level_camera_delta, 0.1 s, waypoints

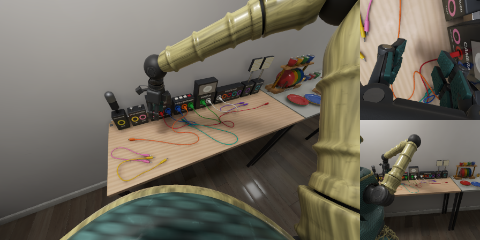R -122 411 456, -14 99 3, 21 0 98, 56. Base. Head 5 46. Camera 1415, 0 72 70, 100 0 0

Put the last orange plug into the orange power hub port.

R429520465500480503500 B500500500 E501498
